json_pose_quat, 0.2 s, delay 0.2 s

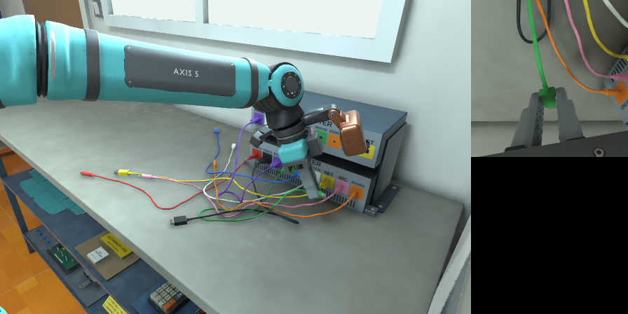R 621 -265 109, 15 -40 -90, 93 37 0, 16. Base. Camera 99 -491 465, 68 57 -46, 65 -76 1
{"arm": {"position": [0.621, -0.265, 0.109], "rotation": [0.181, 0.547, 0.807, -0.126], "gripper": 0.016}, "base": [0.000, 0.000, 0.000]}

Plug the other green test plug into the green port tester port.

{"arm": {"position": [0.657, -0.234, 0.151], "rotation": [0.220, 0.296, 0.927, -0.069], "gripper": 0.000}}
